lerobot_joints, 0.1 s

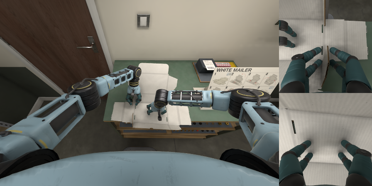R joints 60 35 -102 101 53 -67 -16, 391 -111 868, 8 0 -100, -4 100 0, 74, tips 19 -44 131, 19 47 131, -19 42 131, -19 -43 131. L joints 62 -2 -87 36 85 -90 -55, 447 38 896, -43 3 -90, 6 100 0, 20, tips 19 18 131, 19 -18 131, -19 -17 131, -19 18 131. Torso joints 852. Base. Head 0 58. Camera 122 -1 1537, 53 0 -85, 0 -100 0
{"right_j1.pos": 60.1, "right_j2.pos": 35.1, "right_j3.pos": -101.7, "right_j4.pos": 101.0, "right_j5.pos": 53.5, "right_j6.pos": -67.0, "right_j7.pos": -15.6, "right_grip.pos": 66, "right_thumb_x.pos": 18.7, "right_thumb_y.pos": -43.5, "right_thumb_z.pos": 130.9, "right_index_x.pos": 18.6, "right_index_y.pos": 46.7, "right_index_z.pos": 130.9, "right_middle_x.pos": -18.6, "right_middle_y.pos": 42.5, "right_middle_z.pos": 130.9, "right_ring_x.pos": -18.6, "right_ring_y.pos": -43.0, "right_ring_z.pos": 131.2, "left_j1.pos": 61.7, "left_j2.pos": -2.1, "left_j3.pos": -87.4, "left_j4.pos": 36.1, "left_j5.pos": 84.8, "left_j6.pos": -90.0, "left_j7.pos": -54.8, "left_grip.pos": 18, "left_thumb_x.pos": 18.6, "left_thumb_y.pos": 17.9, "left_thumb_z.pos": 131.2, "left_index_x.pos": 18.6, "left_index_y.pos": -18.2, "left_index_z.pos": 131.3, "left_middle_x.pos": -18.6, "left_middle_y.pos": -17.2, "left_middle_z.pos": 131.4, "left_ring_x.pos": -18.6, "left_ring_y.pos": 18.1, "left_ring_z.pos": 131.2, "t1.pos": 851.8, "forward.pos": 0.0, "left.pos": 0.0, "turn_left.pos": 0.0, "pan.pos": 0.0, "tilt.pos": 58.1}

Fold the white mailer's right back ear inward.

{"right_j1.pos": 59.3, "right_j2.pos": 34.9, "right_j3.pos": -102.2, "right_j4.pos": 100.4, "right_j5.pos": 52.0, "right_j6.pos": -66.2, "right_j7.pos": -14.5, "right_grip.pos": 65, "right_thumb_x.pos": 19.4, "right_thumb_y.pos": -41.9, "right_thumb_z.pos": 131.4, "right_index_x.pos": 18.6, "right_index_y.pos": 46.8, "right_index_z.pos": 131.8, "right_middle_x.pos": -18.6, "right_middle_y.pos": 42.7, "right_middle_z.pos": 130.6, "right_ring_x.pos": -18.6, "right_ring_y.pos": -43.4, "right_ring_z.pos": 131.1, "left_j1.pos": 61.5, "left_j2.pos": -2.7, "left_j3.pos": -87.6, "left_j4.pos": 35.0, "left_j5.pos": 84.4, "left_j6.pos": -89.5, "left_j7.pos": -55.2, "left_grip.pos": 11, "left_thumb_x.pos": 18.6, "left_thumb_y.pos": 12.9, "left_thumb_z.pos": 131.2, "left_index_x.pos": 18.6, "left_index_y.pos": -13.2, "left_index_z.pos": 131.3, "left_middle_x.pos": -18.6, "left_middle_y.pos": -11.2, "left_middle_z.pos": 131.4, "left_ring_x.pos": -18.6, "left_ring_y.pos": 13.1, "left_ring_z.pos": 131.2, "t1.pos": 851.1, "forward.pos": 0.1, "left.pos": -0.2, "turn_left.pos": 0.0, "pan.pos": 0.1, "tilt.pos": 58.0}
